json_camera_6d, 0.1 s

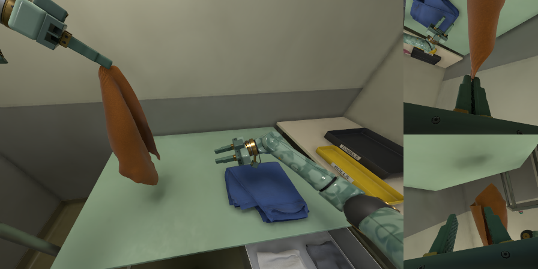R 68 90 564, -93 28 26, -3 62 -79, 44. L -227 -170 315, 60 26 76, -58 -51 64, 2. Base. Head -8 38. Camera 1427, 0 -79 -62
{"right": {"position": [0.068, 0.090, 0.564], "rotation": [0.378, 0.736, 0.562, -0.032, 0.617, -0.786], "gripper": 0.044}, "left": {"position": [-0.227, -0.170, 0.315], "rotation": [-0.550, 0.822, 0.150, -0.583, -0.506, 0.636], "gripper": 0.002}, "base": [0.000, 0.000, 0.000], "head": [-0.140, 0.664]}

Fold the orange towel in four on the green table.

{"right": {"position": [0.069, 0.090, 0.564], "rotation": [0.378, 0.736, 0.563, -0.032, 0.617, -0.786], "gripper": 0.044}, "left": {"position": [-0.227, -0.170, 0.315], "rotation": [-0.550, 0.822, 0.150, -0.583, -0.506, 0.636], "gripper": 0.004}, "base": [0.000, 0.000, 0.001], "head": [-0.140, 0.664]}
